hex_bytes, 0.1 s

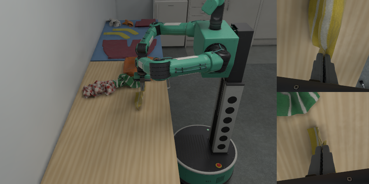R 7 935 1613, -1 100 -1, 100 1 -2, 2. L 2 937 1407, -1 100 0, 100 1 -3, 2. Base. Camera 1896, -2 57 82, 100 3 0

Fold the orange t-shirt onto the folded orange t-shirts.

80188A860800800800FFF7FF88B860800800800FF2800800800
